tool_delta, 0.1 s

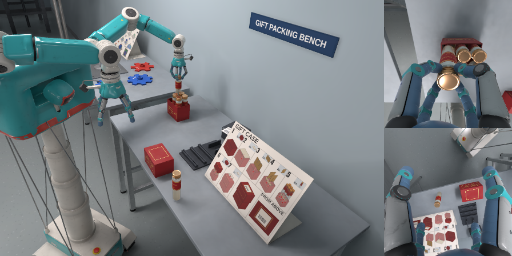R -247 500 823, 0 100 0, 48 0 88, 126, tips 0 -73 123, 72 0 123, 0 72 123, -72 0 123. L -57 673 1551, 0 100 0, 97 0 -23, 29, tips 0 22 123, 21 0 123, 0 -21 123, -21 0 123. Base. Camera 916, 2 56 83, 100 -4 0

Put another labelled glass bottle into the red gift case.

R500500500t500500500 L502500502500500500485t500488495i484501493m501517492r516501493 B500500500
